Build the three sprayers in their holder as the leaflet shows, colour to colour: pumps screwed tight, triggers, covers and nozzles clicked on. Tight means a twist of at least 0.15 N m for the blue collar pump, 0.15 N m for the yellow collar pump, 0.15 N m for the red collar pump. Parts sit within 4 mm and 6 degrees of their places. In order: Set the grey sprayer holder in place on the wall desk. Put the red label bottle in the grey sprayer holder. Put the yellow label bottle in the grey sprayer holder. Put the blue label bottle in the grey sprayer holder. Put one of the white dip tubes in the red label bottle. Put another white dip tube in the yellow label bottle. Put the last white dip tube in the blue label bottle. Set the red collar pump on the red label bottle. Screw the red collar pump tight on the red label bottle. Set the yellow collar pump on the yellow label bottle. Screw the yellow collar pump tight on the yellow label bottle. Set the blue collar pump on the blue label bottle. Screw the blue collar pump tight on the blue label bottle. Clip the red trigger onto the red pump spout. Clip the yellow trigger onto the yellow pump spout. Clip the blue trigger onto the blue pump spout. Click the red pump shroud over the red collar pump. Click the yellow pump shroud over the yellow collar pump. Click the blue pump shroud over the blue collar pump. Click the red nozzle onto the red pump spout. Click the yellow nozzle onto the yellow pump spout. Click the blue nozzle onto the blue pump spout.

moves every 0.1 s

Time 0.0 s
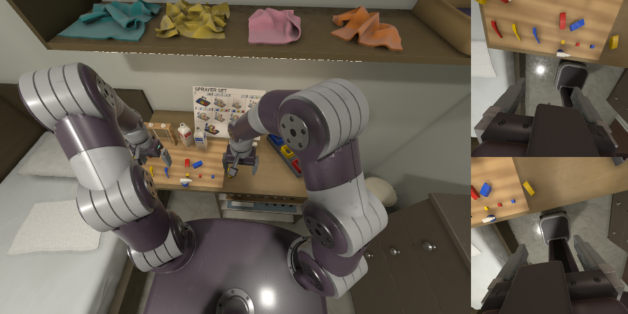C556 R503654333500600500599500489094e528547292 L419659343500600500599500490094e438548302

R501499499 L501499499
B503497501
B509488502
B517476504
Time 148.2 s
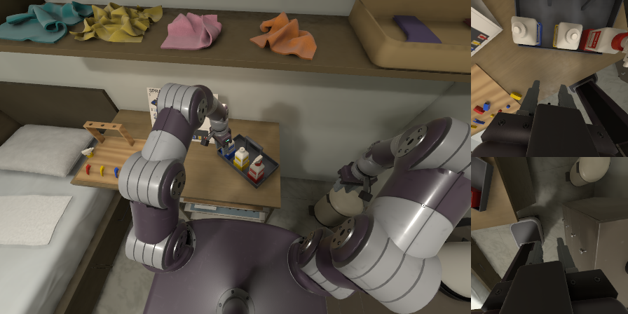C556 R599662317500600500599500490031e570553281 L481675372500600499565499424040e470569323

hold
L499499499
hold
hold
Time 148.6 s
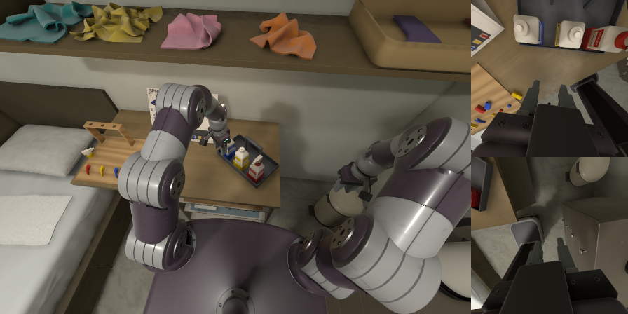C556 R599662317500600500599500490031e570553281 L480675372500600500565500424040e469569323

B500503500
B500510500
B500517500
B500524500
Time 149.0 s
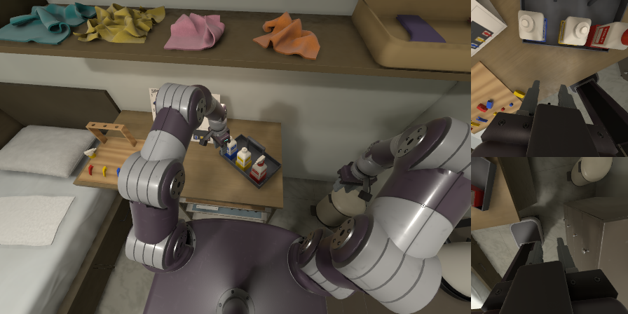C556 R598662317500600500599500490031e568553281 L480675372499600500565500424040e468569324

B500530500
B500537500
B500543500
B500548500
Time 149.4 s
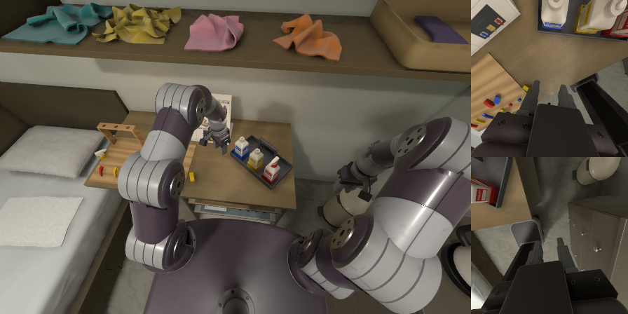C556 R598662317500600500599500490031e569553281 L480675372499600500565500424040e468569324

B500553500
B500557500
B500561500
B500565500
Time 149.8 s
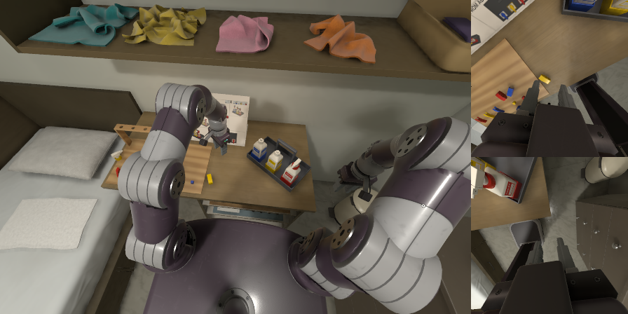C556 R599662317500600500599500490031e573553281 L480675372499600500565500424040e472569323

B500567499
B500569499
B500570500
B500571500
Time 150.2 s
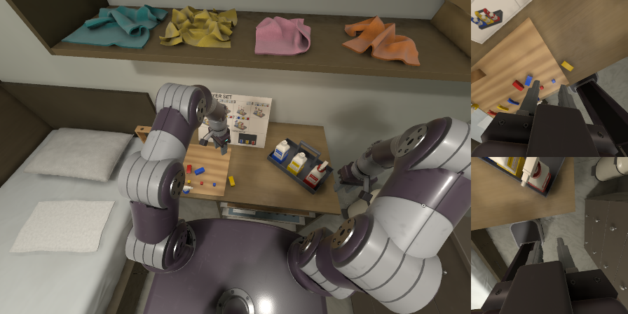C556 R599662317500600500599500490031e574553280 L481675372500600500565500424040e473569323

B500571500
B500570500
B500568500
B500566500
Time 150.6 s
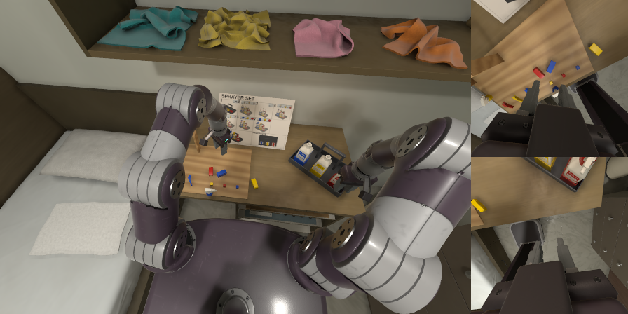C556 R599662317500600500599500490031e574553280 L481675372500600500565500424040e474569323

B500563500
B500560500
B500556500
B500551500
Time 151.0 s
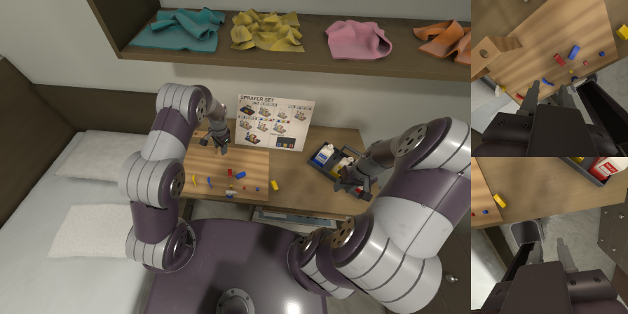C556 R599662317500600500599500490031e574553280 L481675372500600500565500424040e473569323

B500545500
B500540500
B500534500
B500528500
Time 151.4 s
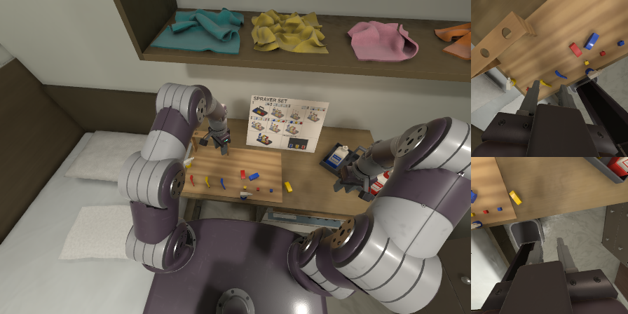C556 R599662317500600500599500490031e571553281 L481675372500600500565500424040e470569323

B500521500
B500514500
B500507500
hold
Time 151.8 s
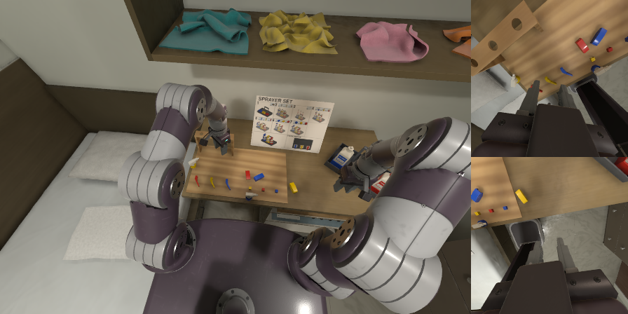C556 R599662317500600500599500490031e571553281 L481675372500600500565500424040e470569323

hold
hold
hold
hold
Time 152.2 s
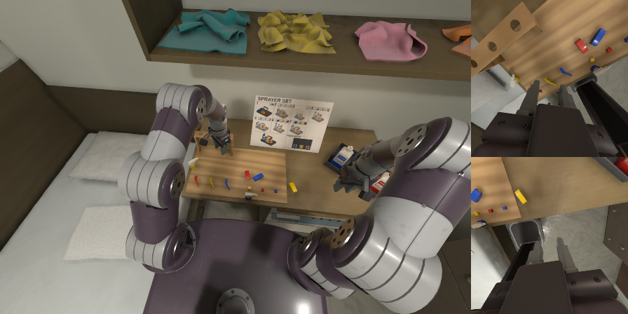C556 R599662317500600500599500490031e570553281 L480675372499600500565500424040e469569323

L487506502
L474513504500501500500
L463518507
L455521508500501500500
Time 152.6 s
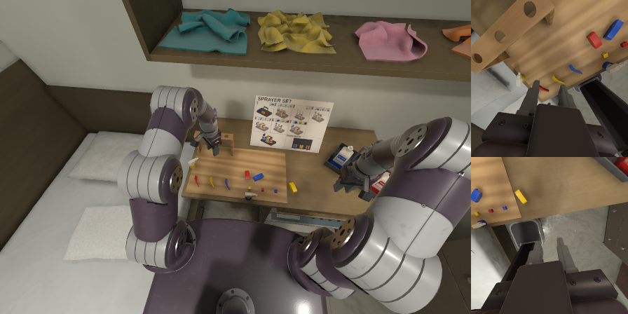C556 R599662317500600500599500490031e570553281 L470681374500600499564500423040e464573327

L451522509501501500500
L450522509501501500500
L451523509501501500500
L454525508501502500500
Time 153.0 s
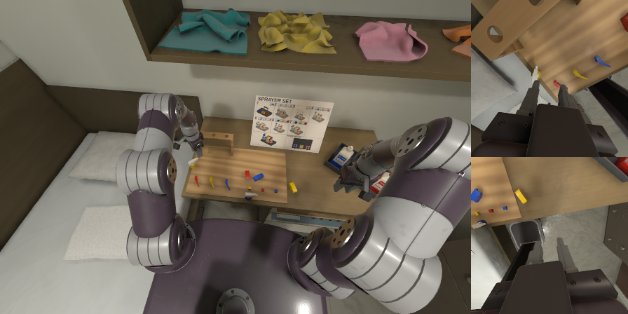C556 R599662317500600500599500490031e570553281 L449691378501600499563499422040e452581332

L462527507
L472527506
L483522503
L492517501501501501500
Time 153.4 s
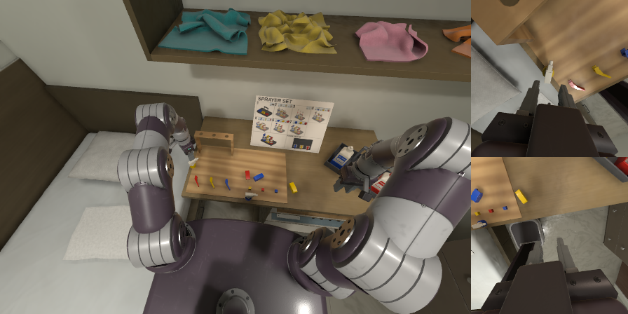C556 R599662317500600500599500490031e570553281 L436703380501600500562499421040e444592335

L498510500
L500504499
hold
hold
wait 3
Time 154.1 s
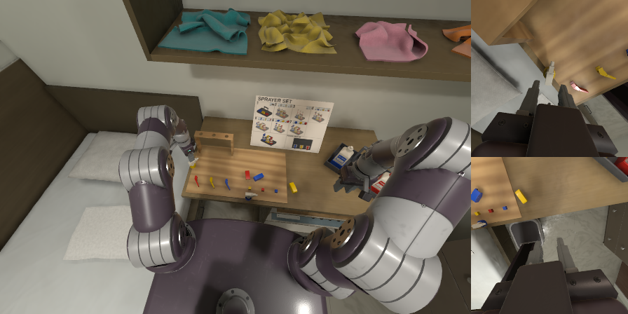C556 R599662317500600500599500490031e570553281 L436706380500600500561500421040e444595336

L500506499
L500513499
L499519499
L499522499
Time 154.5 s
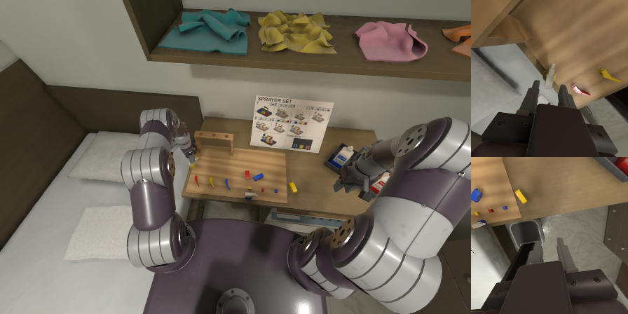C556 R599662317500600500599500490031e570553281 L436710381500600500561500421040e443599337

L500520499
L500515500500500500500
L500509500
L500504499
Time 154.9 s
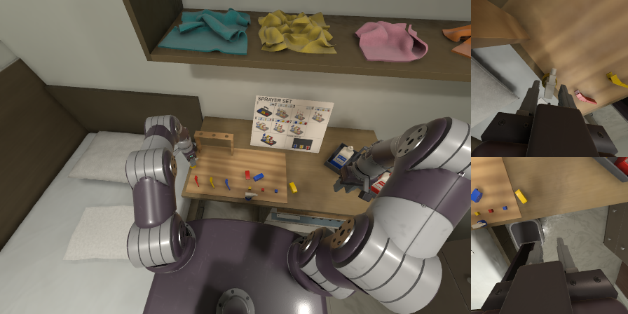C556 R599662317500600500599500490031e570553281 L436718381500600499561499421040e443606338

L500502498
L500500499
hold
hold
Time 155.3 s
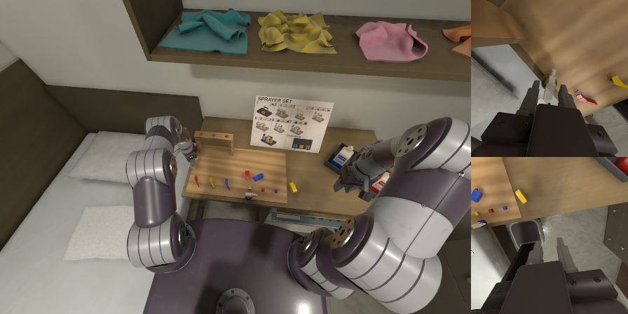C556 R599662317500600500599500490031e570553281 L436719380500600500561500421040e443607338

L500499499500500500460
hold
hold
hold
L500497499
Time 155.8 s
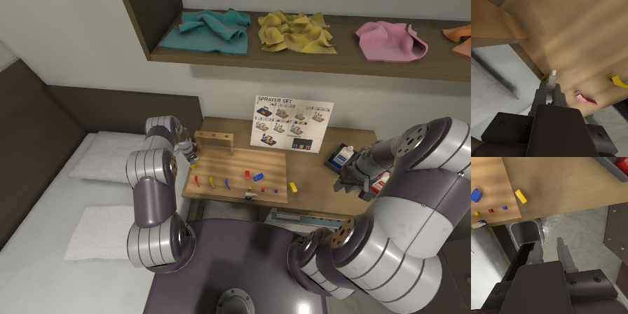C556 R599662317500600500599500490031e570553281 L436719380500600499561500421016e443607338

L500486499500499500500
L500475499500494500500
L504470500500477500500
L510471500500459500500
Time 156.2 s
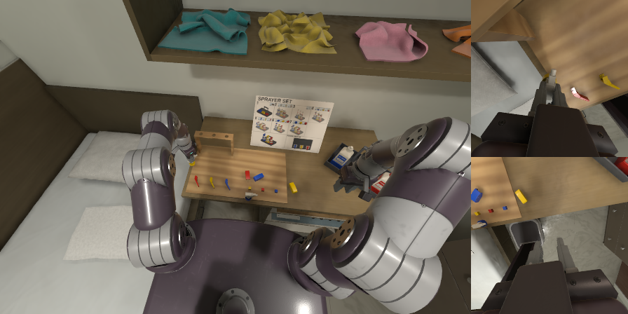C556 R599662317500600500599500490031e570553281 L436710381500600500573500432016e444599337

L516474500499451500500
L520477501499450500500
L523479502500450500500
L524480501500450500500
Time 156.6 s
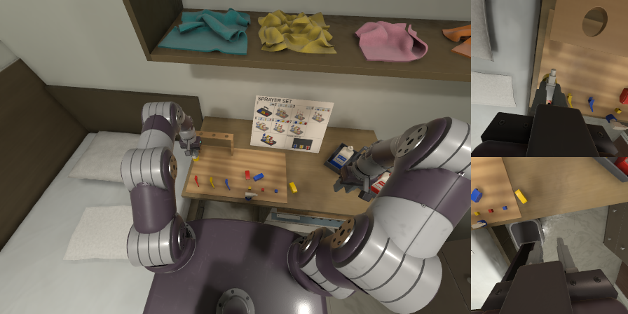C556 R599662317500600500599500490031e570553281 L445700382500600500600500501016e449590336

L524480501499450500500
L523481502500452499500
L519484502500460499500
L514487501500470500500
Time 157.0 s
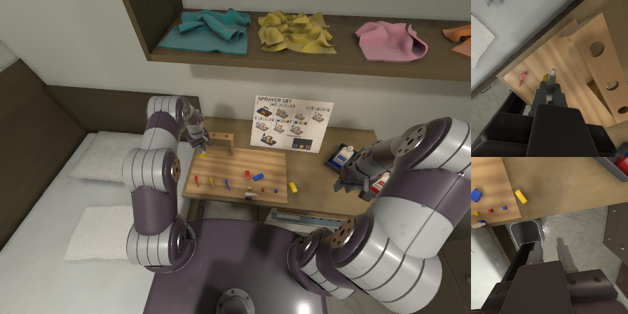C556 R599662317500600500599500490031e570553281 L454693383500600500579500561016e455585334

L507492500500484500500
L502497499500495500500
hold
hold
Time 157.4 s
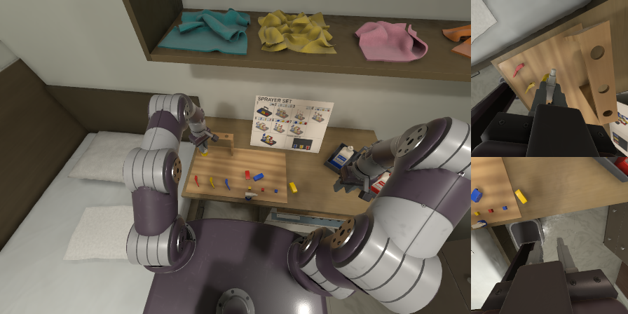C556 R599662317500600500599500490031e570553281 L457690383500600500565500576016e456584334

hold
B500497500
B500491500
B500485500
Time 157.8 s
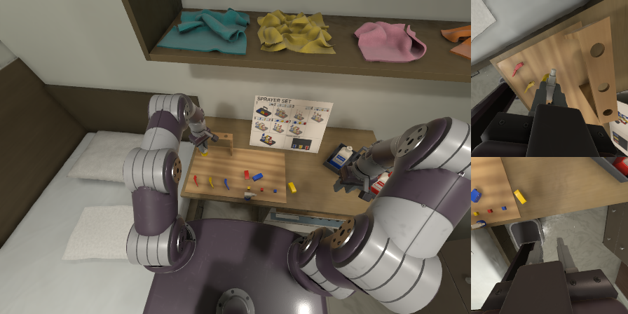C556 R600661317500600500599499490031e571553281 L457691383500600500565500576016e458584334

B500479500
B500473500
B500468499
B500462499
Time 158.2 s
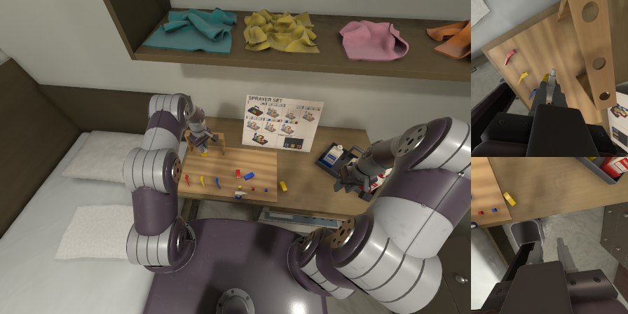C556 R599662317500600500599500490031e569553281 L457691383500600500565500576016e455584334

B500457500
B500452500
B500448499
B500444499
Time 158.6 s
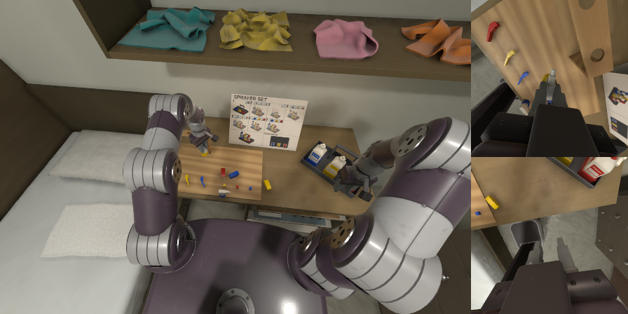C556 R599662317500600500599500490031e568553281 L457691383500600500565500576016e454584334

B500440499
B500437499
B500434499
B500431500
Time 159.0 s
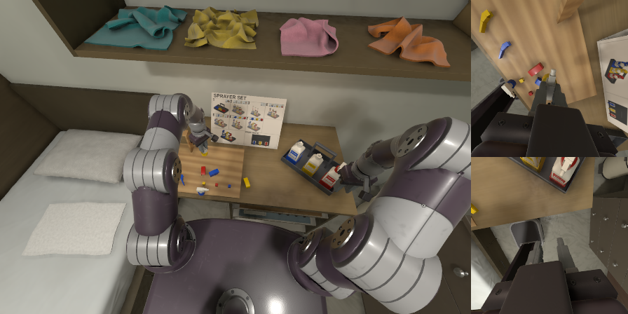C556 R599662317500600500599500490031e571553281 L457691383500600500565500576016e457584334

L500499499 B500430500
B500429499
B500428499
B500428499
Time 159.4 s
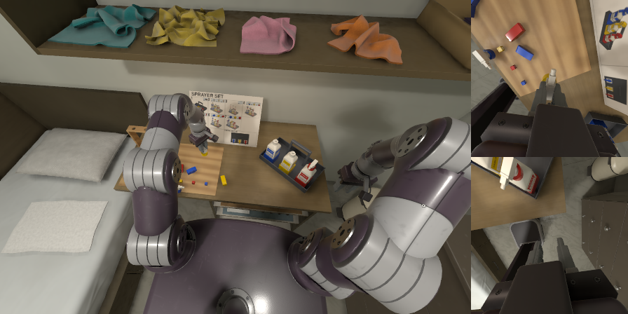C556 R599662317500600500599500490031e566553281 L456691383500600500565500576016e452584334

B500428499
B500429499
B500431499
B500433499
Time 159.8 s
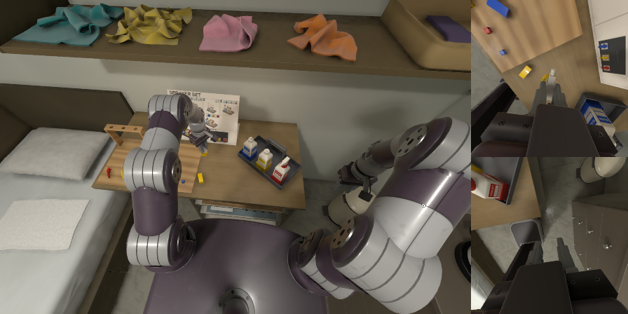C556 R599662317500600500599500490031e566553281 L456690383500600500565500576016e452584334

B500435499
B500437500
B500441500
B500445499
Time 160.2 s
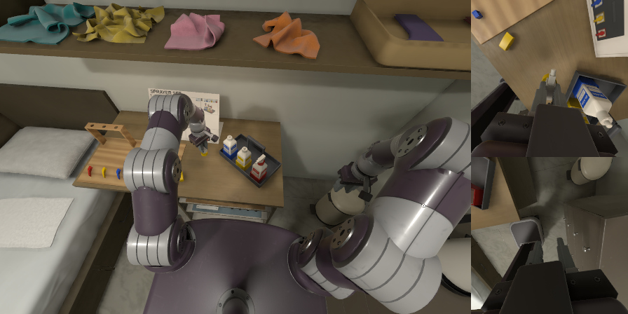C556 R599662317500600500599500490031e566553281 L456690383500600500565500576016e452584334

B500449499
B500454500
B500459500
B500464499
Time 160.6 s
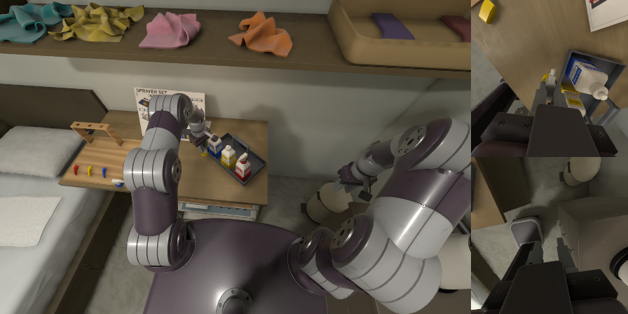C556 R599662317500600500599500490031e569553281 L456690383500600500565500576016e455584334

B500469499
B500475500
B500481500
B500487500
